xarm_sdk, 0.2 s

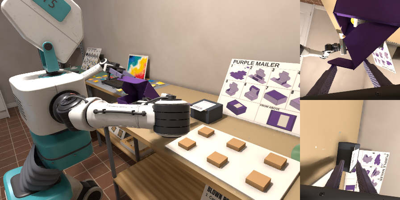R 538 -291 85, 94 -10 -31, 31 -3 95, 36. L 480 97 202, -4 -98 -19, 94 3 -34, 80. Base. Camera -133 -814 460, 60 72 -35, 74 -66 -8
right.set_servo_cartesian([537.7, -290.9, 84.7, 108.2, 0.1, 84.0])
right.set_gripper_position(238)
left.set_servo_cartesian([479.8, 96.5, 202.4, -119.5, 67.2, 150.1])
left.set_gripper_position(532)
base.move(0.0, 0.0, 0.0)

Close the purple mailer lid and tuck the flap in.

right.set_servo_cartesian([537.7, -290.8, 84.9, 108.2, 0.1, 84.0])
left.set_servo_cartesian([475.6, 96.7, 180.3, -135.5, 73.9, 135.4])
left.set_gripper_position(530)
base.move(0.0, -0.1, 0.0)
